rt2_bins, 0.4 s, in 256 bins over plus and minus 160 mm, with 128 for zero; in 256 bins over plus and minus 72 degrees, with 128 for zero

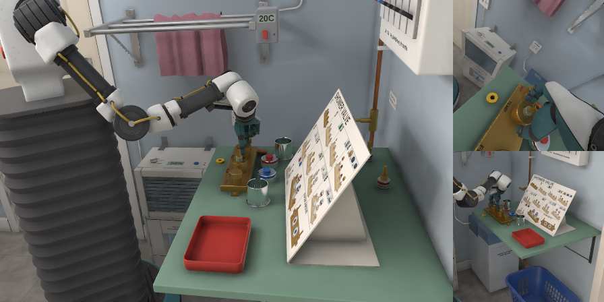R 515 -265 63, 0 0 -100, 50 86 -1, 55, tips 16 12 124, 23 82 125, 7 82 126, -10 40 62, -22 40 55. Base. Camera 28 -1309 592, 34 84 -43, 91 -41 -7

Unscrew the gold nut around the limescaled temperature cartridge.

0 128 129 128 128 128 45 108 128 128 128 128 128 128 128 128 128 128 128 129 128 127 130 128 128 128
